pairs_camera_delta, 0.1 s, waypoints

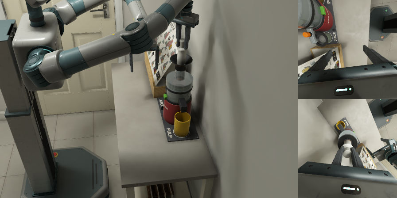R 160 -258 1539, 2 76 65, -83 -36 44, 30. L -26 -173 1795, 0 78 63, -98 12 -15, 128. Base. Camera 1242, 0 -78 -63

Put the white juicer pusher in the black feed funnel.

R: position x=+1 y=+6 z=+6 rotation rx=-0.6 ry=+0.2 rz=-0.2 grip=-30 | L: position x=+0 y=+0 z=+1 rotation rx=-0.2 ry=+0.1 rz=-0.1 | base forward=+0 left=+0 turn_left=+0.0
